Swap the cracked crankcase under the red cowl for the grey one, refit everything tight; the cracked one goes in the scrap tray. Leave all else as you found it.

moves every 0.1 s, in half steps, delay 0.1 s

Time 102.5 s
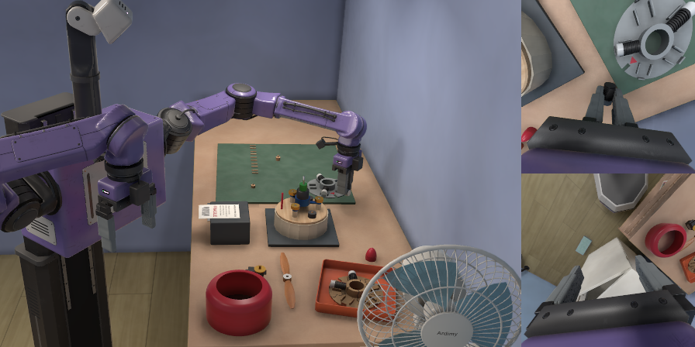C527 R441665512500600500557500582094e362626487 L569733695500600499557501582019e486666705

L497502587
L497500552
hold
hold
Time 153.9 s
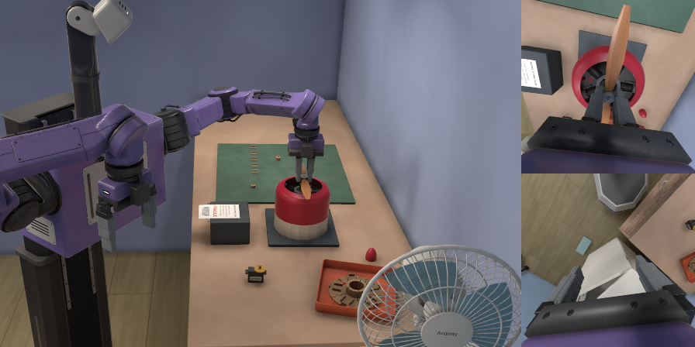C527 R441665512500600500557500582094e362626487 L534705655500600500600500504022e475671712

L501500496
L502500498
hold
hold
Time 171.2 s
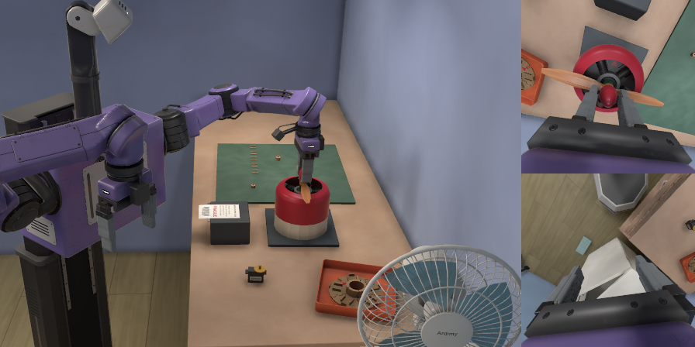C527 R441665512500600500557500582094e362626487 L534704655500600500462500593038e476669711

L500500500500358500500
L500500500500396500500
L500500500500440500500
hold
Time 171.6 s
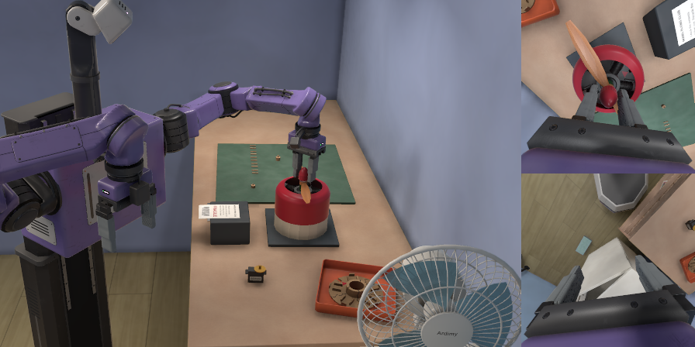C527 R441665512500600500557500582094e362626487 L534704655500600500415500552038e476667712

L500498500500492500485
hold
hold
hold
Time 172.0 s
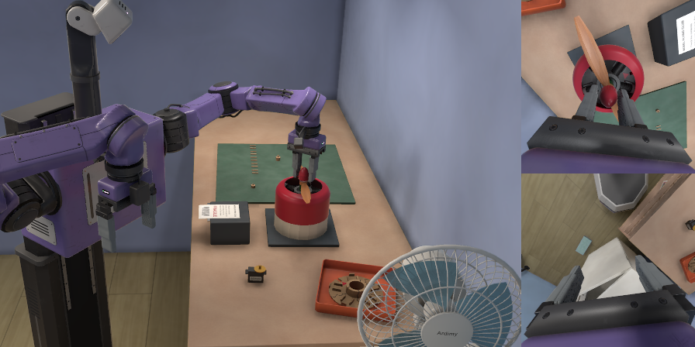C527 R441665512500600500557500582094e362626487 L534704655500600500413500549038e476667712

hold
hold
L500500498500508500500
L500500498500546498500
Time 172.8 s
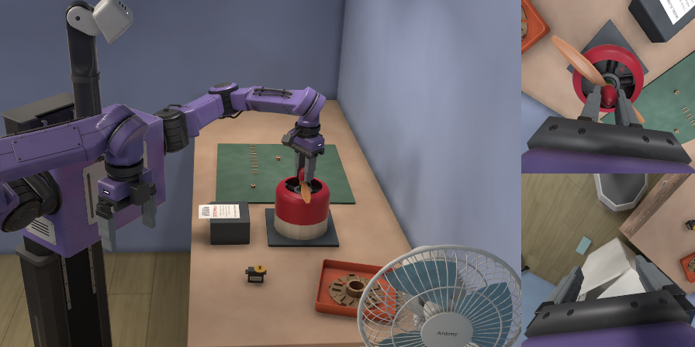C527 R441665512500600500557500582094e362626487 L534704655500600500454500589028e476668711

L500500500500650500500
L500500500500650500500
L500500500500650500500
L500500500500650500500
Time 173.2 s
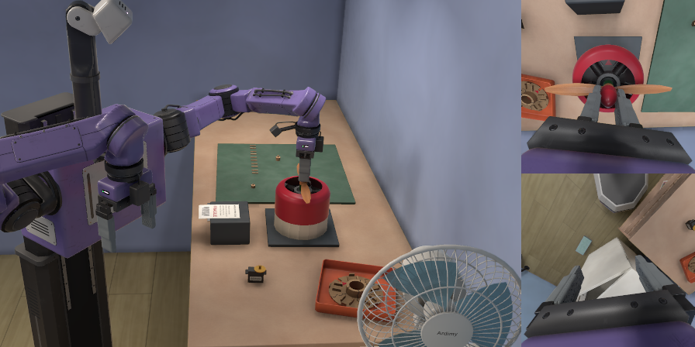C527 R441665512500600500557500582094e362626487 L534704655500600500534500594028e476670711

L500500500500652500500
L500500502500652500500
L500500502500652500500
L500500502500650500500
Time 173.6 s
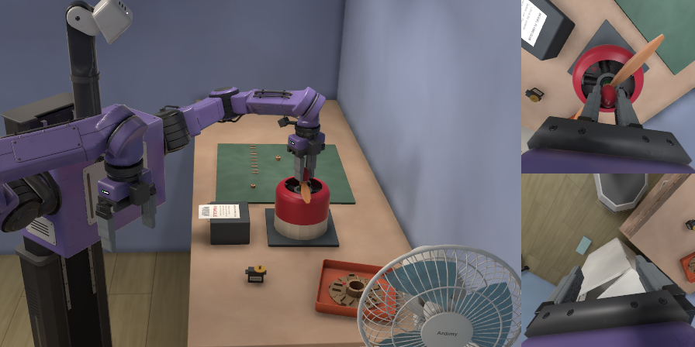C527 R441665512500600500557500582094e362626487 L534704655500600500592500539028e476672711

L502500502500650500500
L502500502500650500500
L502500502500650500500
L502500502500650500500
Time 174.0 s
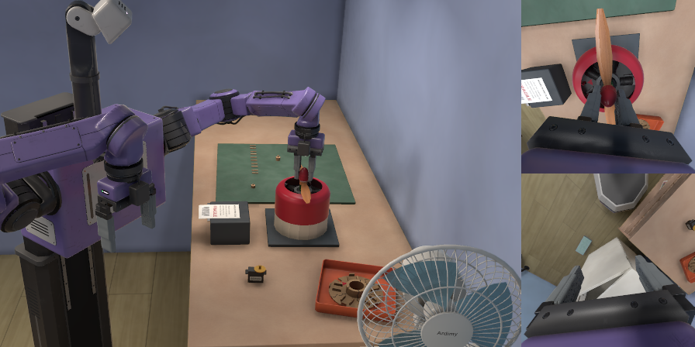C527 R441665512500600500557500582094e362626487 L534704655500600500591500459028e477673711

L502500502500652500500
L502500502500652500500
L504500503500652500500e505518495
L504500503500650500500
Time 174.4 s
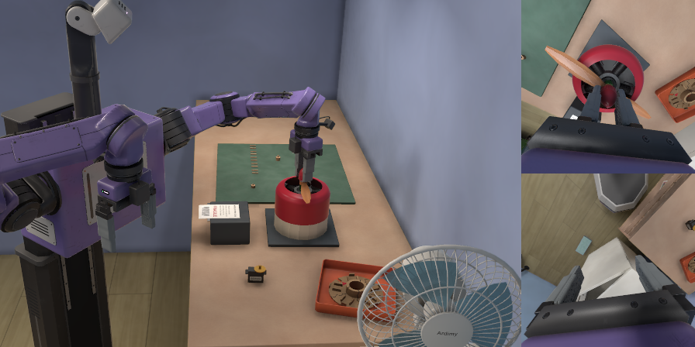C527 R441665512500600500557500582094e362626487 L534704655500600500531500405028e477675710

L504500501500650500500
L504500501500650498500
L504500501500650498500
L504500501500650498500
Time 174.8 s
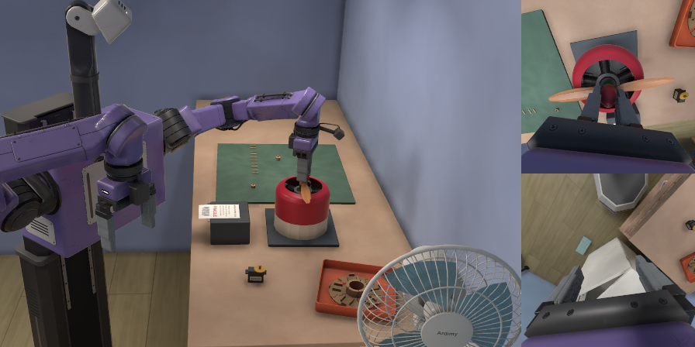C527 R441664512500600500557500582094e362626487 L534704655500600500451500413028e478678710

L502500500500652500500
L502500500500652500500
L502500500500644500500e506528491
L502500498500604500500
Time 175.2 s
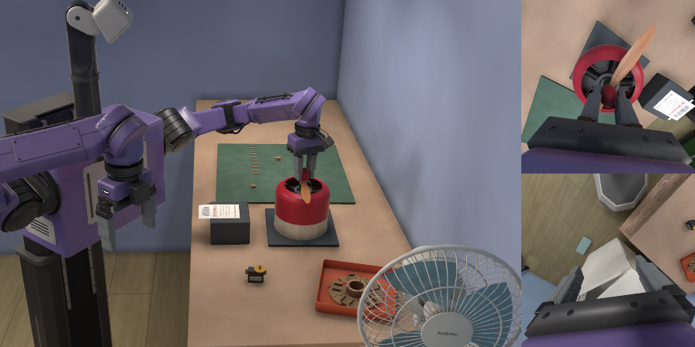C527 R441665512500600500557500582094e362626487 L534704655500600500403500477028e478681709

L502500498500560500500
hold
hold
hold
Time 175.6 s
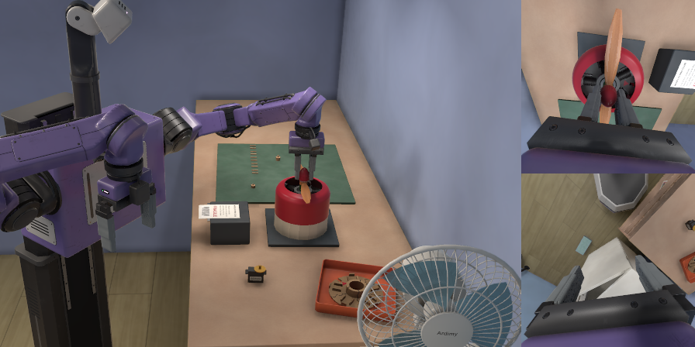C527 R441664512500600500557500582094e362626487 L534704655500600500400500503028e479683708

hold
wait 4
L500500500500500500510
hold
hold
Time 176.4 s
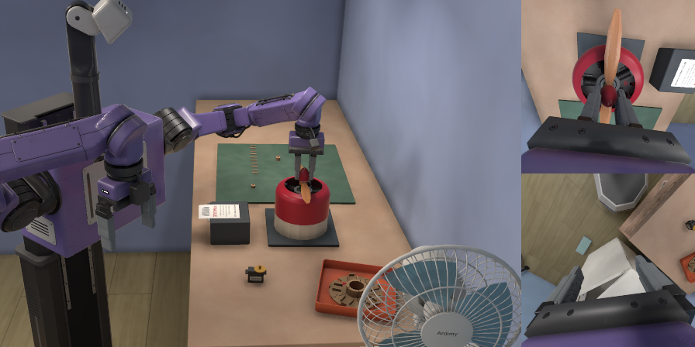C527 R441665512500600500557500582094e362626487 L534704655500600500400500504038e479683708

L500500500
L500500500500482500500
L500500498500438500500
L500500498500396498500
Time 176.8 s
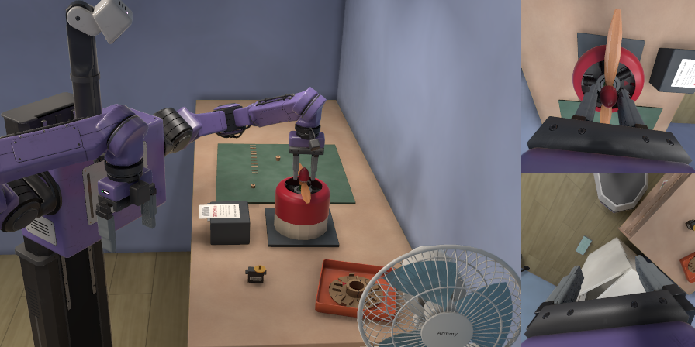C527 R441665512500600500557500582094e362626487 L534704655500600500400500499038e479682708

L500500500500366498500
L500500500500354498500
L500500500500352500500
L500500500500350500500
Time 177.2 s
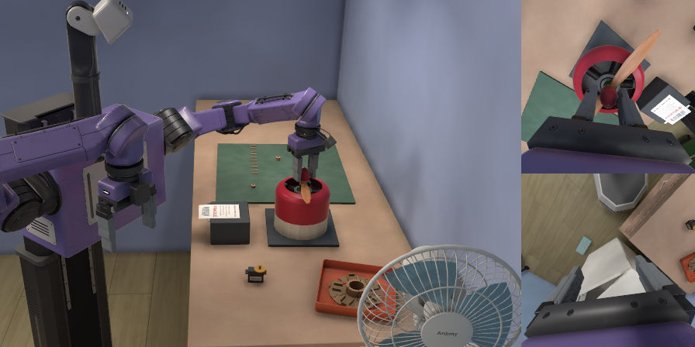C527 R441665512500600500557500582094e362626487 L534704655500600500424500435038e478679709

L500500500500350500500
L500500500500350500500
L500498500500350500500
L500498500500350500500
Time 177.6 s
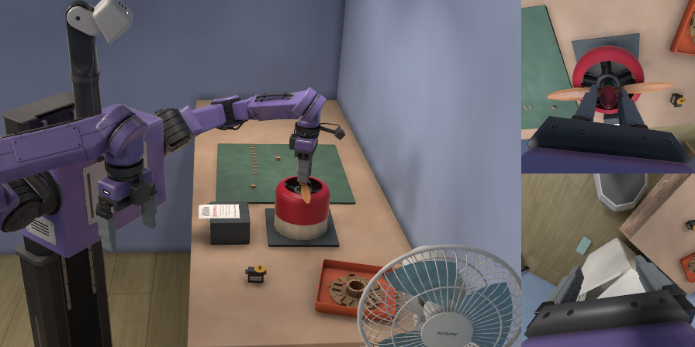C527 R441665512500600500557500582094e362626487 L534704655500600500496500400038e477676710

L500500500500350500500
L500500500500350500500
L500500500500348500500
L500500500500348500500
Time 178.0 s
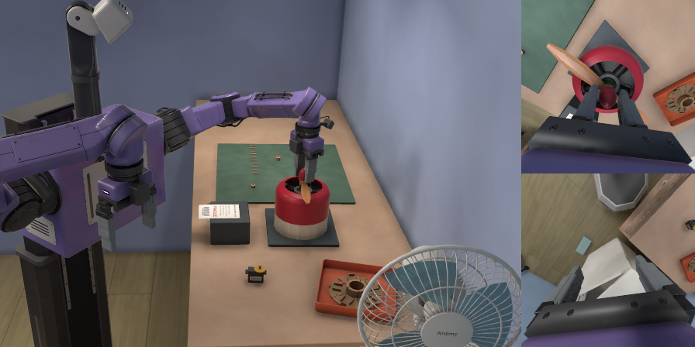C527 R441665512500600500557500582094e362626487 L534704655500600500571500430038e477674711

L500500500500348500500
L500500500500350500500
L500500500500350500500
L500500500500350500500
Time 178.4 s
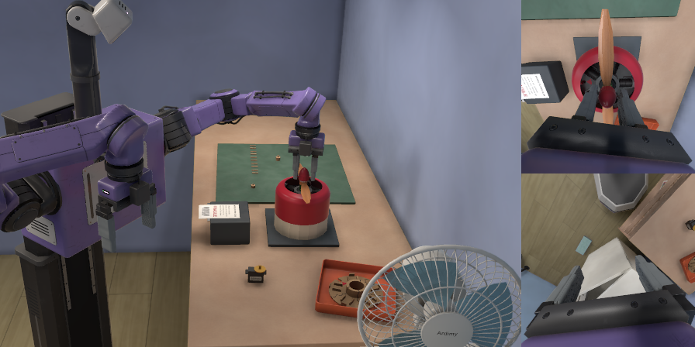C527 R441665512500600500557500582094e362626487 L534704655500600500600500505038e476672711

L498500500500350500500
L498500500500350500500
L500500500500350500500
L500498500500350500500
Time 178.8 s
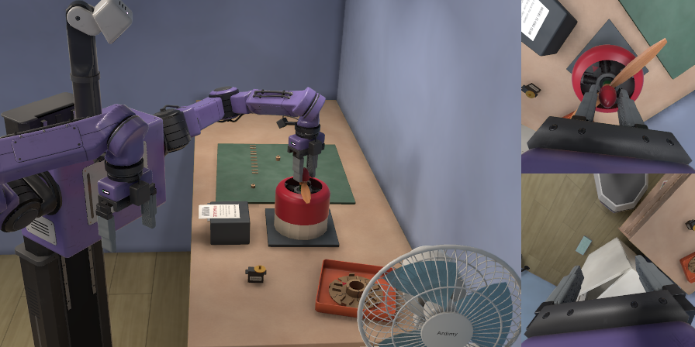C527 R441665512500600500557500582094e362626487 L534704655500600500564500577038e476670711

L500500500500348500500
L500500500500348500500
L500500500500350500500
L500498500500350500500
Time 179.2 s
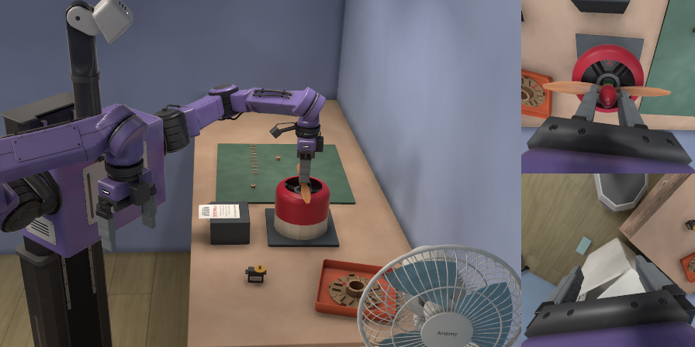C527 R441665512500600500557500582094e362626487 L534704655500600500486500599038e476669711

L500500500498350500500
L500500500498366500500
L500500500500408500500
L498500500500452500500
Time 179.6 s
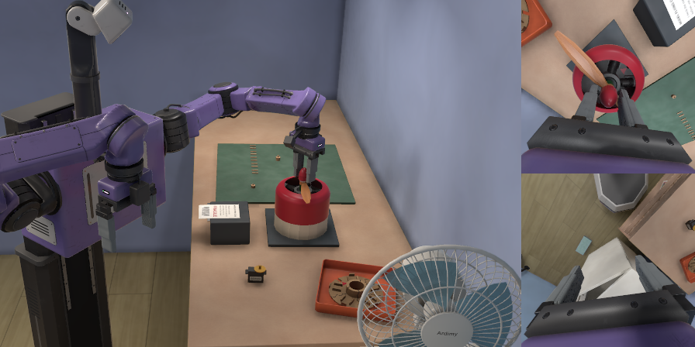C527 R441665512500600500557500582094e362626487 L534704655500600500420500560038e475667712

hold
L500500500500496500485
L500500500
hold
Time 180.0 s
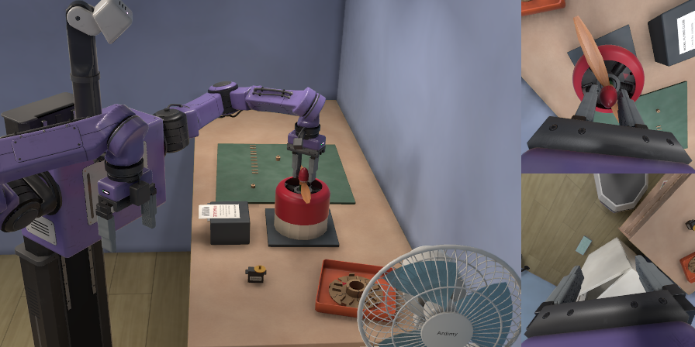C527 R441665512500600500557500582094e362626487 L534704655500600500413500549028e475667712

hold
L500500500500518500495
L500500500500560500500
L500500500500602500500
L500500500500632500500
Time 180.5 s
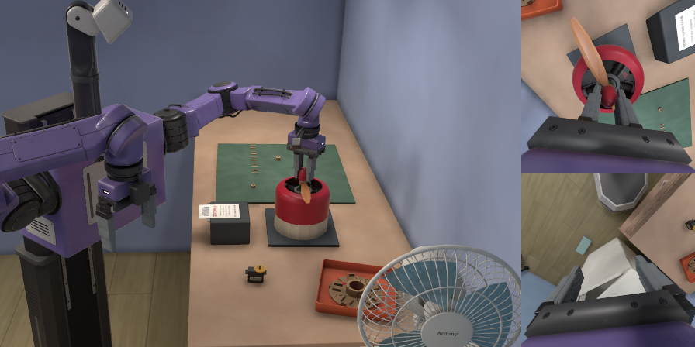C527 R441665512500600500557500582094e362626487 L534704655500600500422500563028e475668712

L500500500500646500500
L500500500500650500500
L500500500500650500500
L500500500500650500500
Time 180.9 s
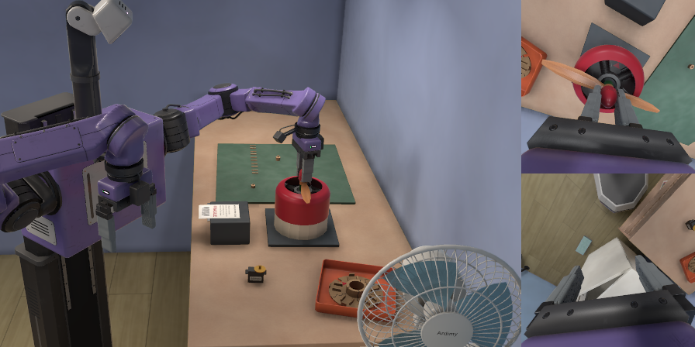C527 R441665512500600500557500582094e362626487 L534704655500600500489500599028e476669712

L500500500500650500500
L500500500500652500500
L500500500500652500500
L500500500500652500500
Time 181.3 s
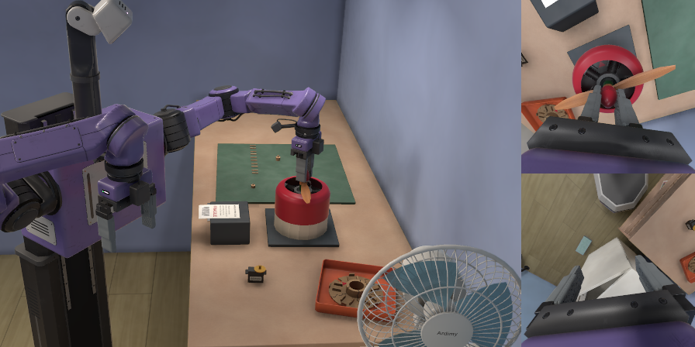C527 R441665512500600500557500582094e362626487 L534704655500600500566500575028e476671711

L502500500500650500500
L502500500500650500500
L502500502500650500500
L502500502500652500500
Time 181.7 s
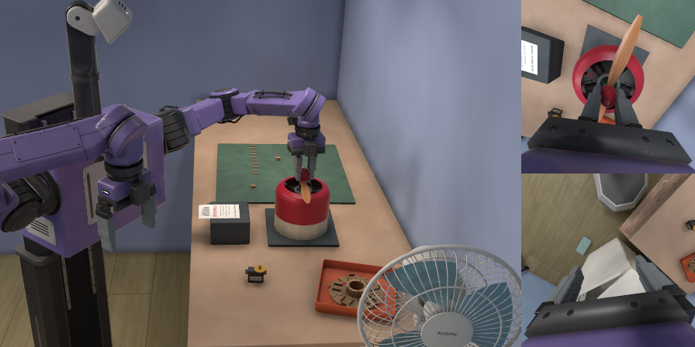C527 R441665512500600500557500582094e362626487 L534704655500600500600500503028e476672711

L502500502500652500500
L502500502500650500500
L502500500500650500500
L502500500500650500500
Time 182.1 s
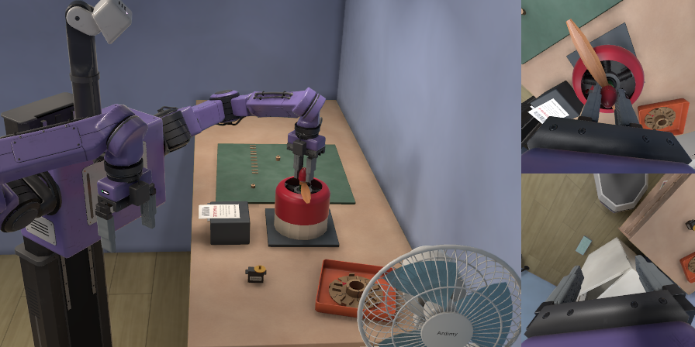C527 R441665512500600500557500582094e362626487 L534704655500600500569500428028e477674711

L502500500500650500500e505520495
L502500500500650500500
L502500500500652500500
L502500500500652500500
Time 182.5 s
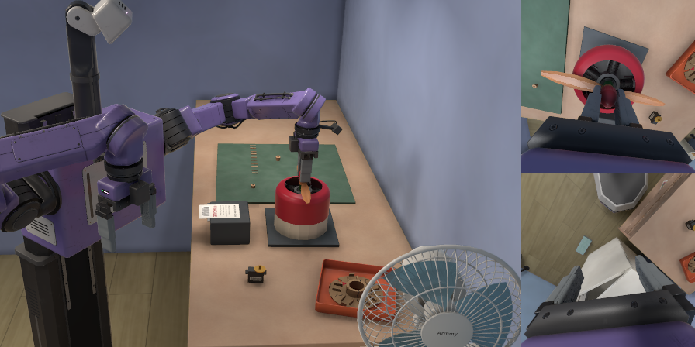C527 R441665512500600500557500582094e362626487 L534704655500600500495500400028e477677710

L502500500500652500500
L502500500500650500500
L502500500500650500500
L502500500498650500500
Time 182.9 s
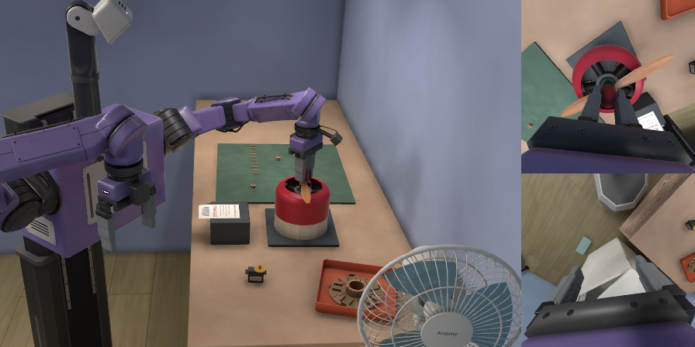C527 R441665512500600500557500582094e362626487 L534704655500600500423500437028e478680709

L502500500498634500500
L502500498500592500500
hold
L502500498500518500500
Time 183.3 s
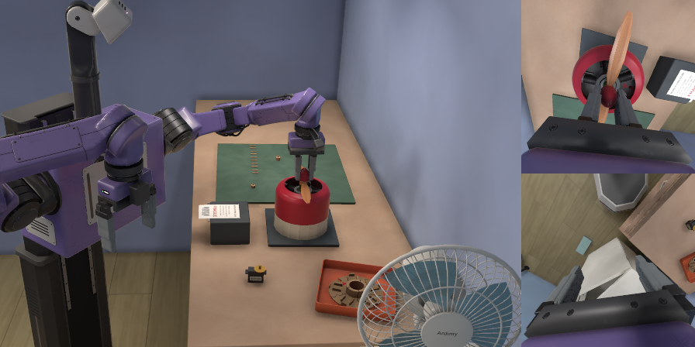C527 R441665512500600500557500582094e362626487 L534704655500600500400500499028e479682708

hold
hold
hold
L500500500500500500500
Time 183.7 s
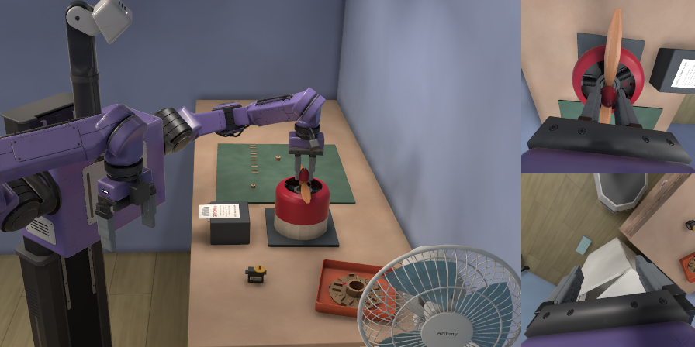C527 R441665512500600500557500582094e362626487 L534704655500600500400500504028e479682708

hold
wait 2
L502500498500498500511
hold
hold
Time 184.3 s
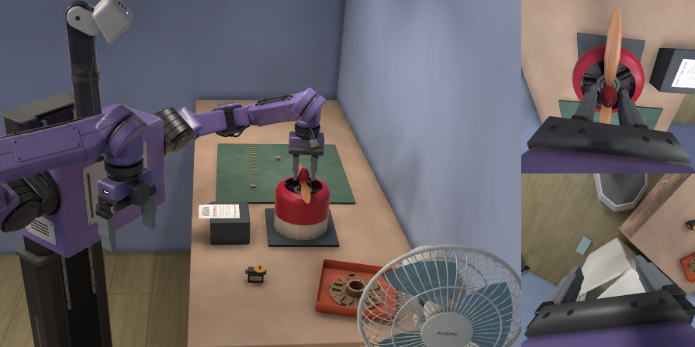C527 R441665512500600500557500582094e362626487 L534704655500600500400500504039e479682708

L500500500500470500500
L498500500500426500500
L498498500500384500500
L500498500500362500500
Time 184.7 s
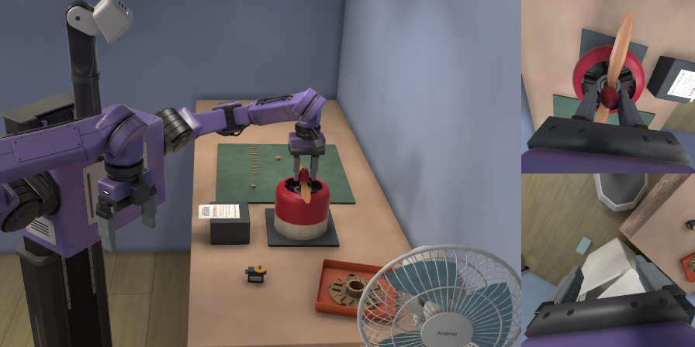C527 R441665512500600500557500582094e362626487 L534704655500600500404500474039e478681709

L500498500500352500500
L500500500500350500500
L500500500500350498500
L500500500500350498500
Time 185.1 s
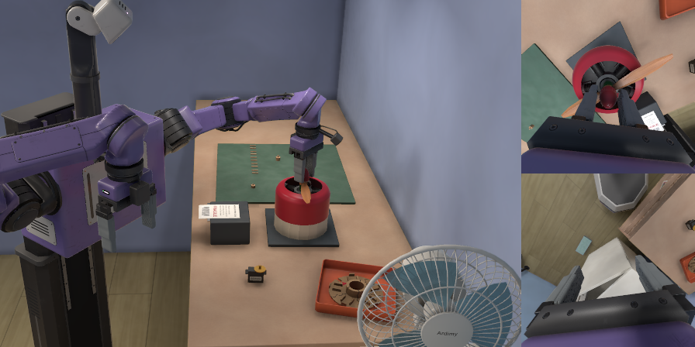C527 R441665512500600500557500582094e362626487 L534704655500600500453500412039e478677710

L500500500500350500500
L500500500500350500500
L500500500500350500500
L500500500500350500500
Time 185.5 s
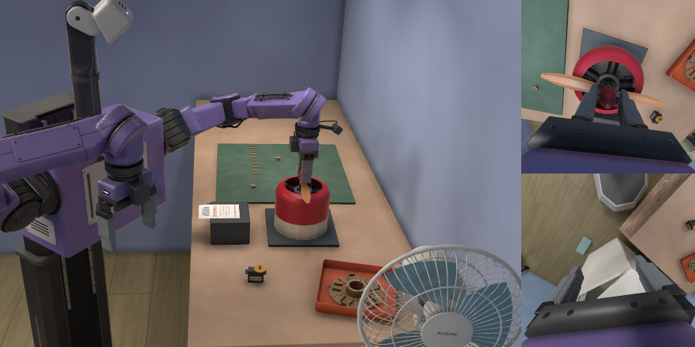C527 R441665512500600500557500582094e362626487 L534704655500600500533500406039e477675710

L500500500500350500500
L500500500500350500500
L500500500500348500500
L500500500500348500500
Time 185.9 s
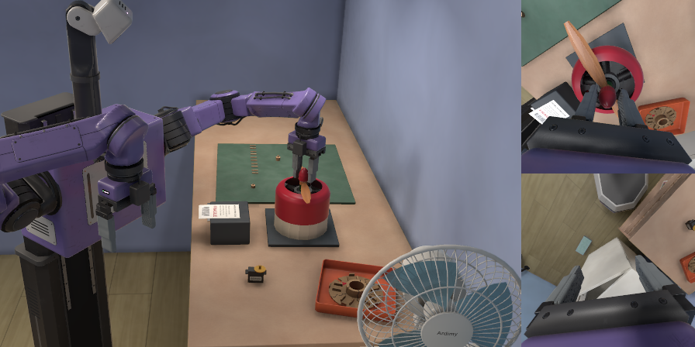C527 R441665512500600500557500582094e362626487 L534704655500600500592500460039e477673711

L500500500500348500500
L500500500500350500500
L500500500500350500500
L498498500500350500500
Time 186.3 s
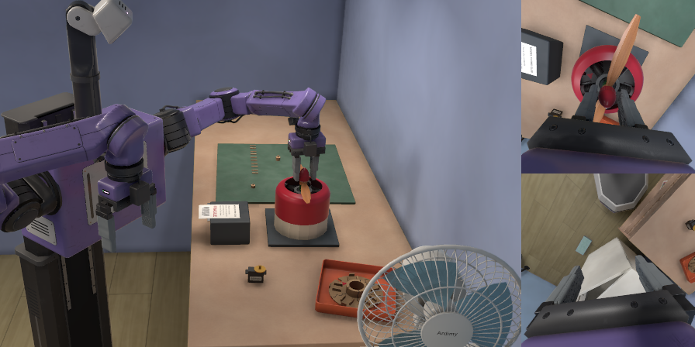C527 R441665512500600500557500582094e362626487 L534704655500600500591500541039e476671711

L498498500500350500500
L500498500500350500500
L500500500500350500500
L500500500500350500500
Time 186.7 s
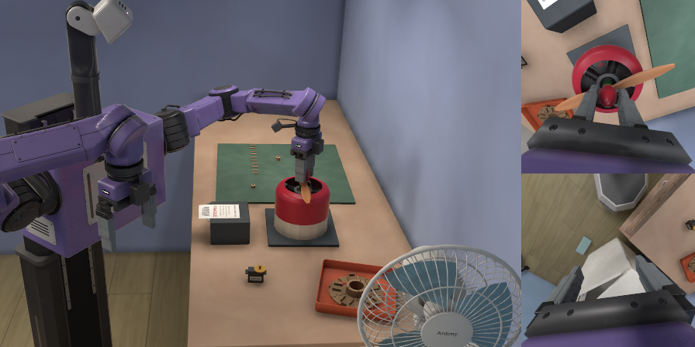C527 R441665512500600500557500582094e362626487 L534704655500600500532500595039e476670711

L500500500500350500500
L500500500500348500500
L500500500500348500500
L500500500500350500500
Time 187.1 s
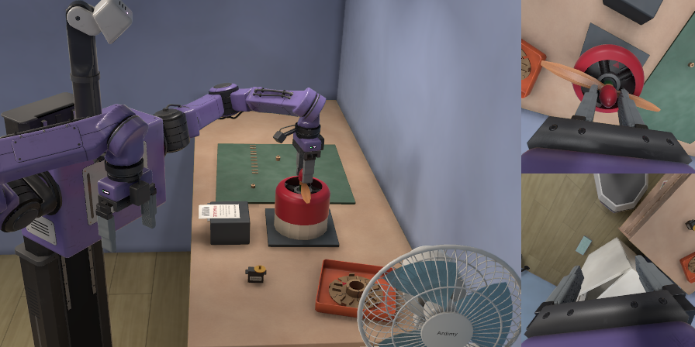C527 R441665512500600500557500582094e362626487 L534704655500600500451500587039e476668712

L500500500500378500500
L500500500500422500500
hold
L498500500500488500485
